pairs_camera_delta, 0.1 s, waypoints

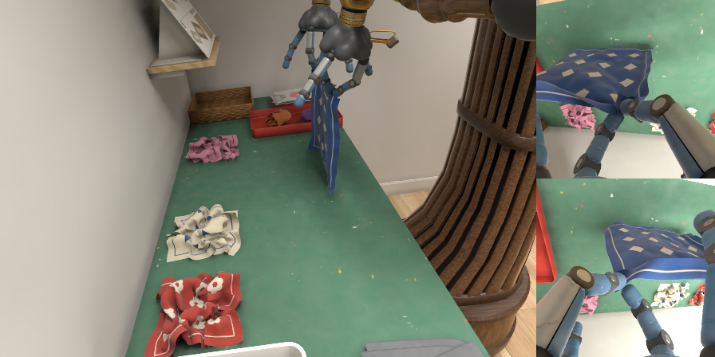R 158 -370 1174, -4 94 33, -55 26 -79, 0, tips 0 -13 176, 116 0 177, 0 6 172, -116 0 177. L 179 -231 948, -8 73 68, 68 54 -50, 0, tips 0 3 175, 146 0 158, 0 -16 175, -146 0 158. Base. Camera 644, -10 -84 -52

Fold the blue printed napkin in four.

R: position x=-14 y=+15 z=+9 rotation rx=+0.6 ry=+0.0 rz=-0.1 thumb thumb_x=+0 thumb_y=+13 thumb_z=-9 index index_x=+0 index_y=+0 index_z=+0 middle middle_x=+0 middle_y=-15 middle_z=-11 ring ring_x=-1 ring_y=+0 ring_z=+0 | L: position x=-15 y=+17 z=+5 rotation rx=+0.0 ry=+0.1 rz=-0.3 grip=+1 thumb thumb_x=+0 thumb_y=-3 thumb_z=-2 index index_x=+0 index_y=+0 index_z=+0 middle middle_x=+0 middle_y=+9 middle_z=-5 ring ring_x=+0 ring_y=+0 ring_z=+0 | base forward=+0 left=+0 turn_left=-0.1
